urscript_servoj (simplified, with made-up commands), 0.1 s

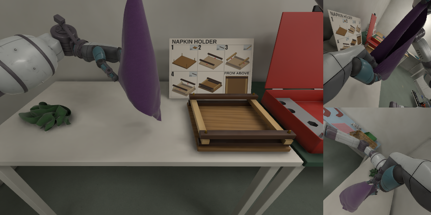R joints 147 15 -66 64 122 -95 -36, 736 81 479, 0 0 -100, -17 99 0, 0, tips 17 48 154, 31 57 153, 6 63 156. L joints 115 44 -66 75 147 -88 -2, 732 141 228, -80 -42 -43, -47 88 0, 0, tips 21 -48 154, 30 -69 155, 6 -69 155. Torso joints 267. Base. Head 0 35. Camera 269 0 432, 81 0 -58, 0 -100 0
right: servoj([2.5618, 0.2675, -1.1481, 1.1192, 2.1222, -1.6634, -0.6241])
right: rq_move(255)
right: set_thumb([0.017, 0.048, 0.154])
right: set_index([0.031, 0.057, 0.153])
right: set_middle([0.006, 0.063, 0.156])
left: servoj([2.0148, 0.7613, -1.1602, 1.3163, 2.5578, -1.5428, -0.0269])
left: rq_move(255)
left: set_thumb([0.021, -0.048, 0.154])
left: set_index([0.030, -0.069, 0.155])
left: set_middle([0.006, -0.069, 0.155])
set_torso([0.267])
set_base([0.000, 0.000, 0.0000])
set_head([-0.0005, 0.6194])

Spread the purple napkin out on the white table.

right: set_thumb([0.023, 0.069, 0.146])
right: set_index([0.029, 0.049, 0.149])
right: set_middle([0.007, 0.055, 0.152])
left: servoj([2.0185, 0.7582, -1.1582, 1.3098, 2.5579, -1.5475, -0.0246])
left: rq_move(254)
left: set_thumb([0.021, -0.054, 0.154])
left: set_index([0.030, -0.063, 0.155])
left: set_middle([0.006, -0.064, 0.155])
set_head([0.0008, 0.6195])
